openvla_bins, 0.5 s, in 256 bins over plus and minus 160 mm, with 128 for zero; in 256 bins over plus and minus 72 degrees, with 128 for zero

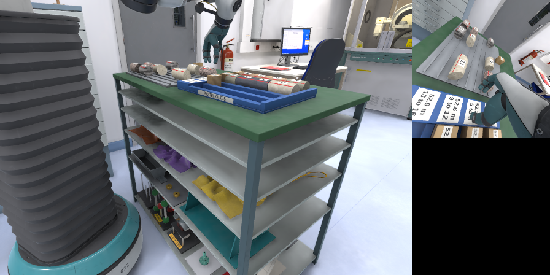R 21 -314 894, 0 92 39, -40 -35 84, 57, tips 15 11 124, 23 83 125, 6 83 125, -10 40 66, -21 39 59. Base. Camera 1060, 1 -91 -41

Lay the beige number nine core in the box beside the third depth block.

103 95 209 125 180 151 152 128 128 128 128 128 128 128 128 128 128 128 128 128 128 128 128 128 128
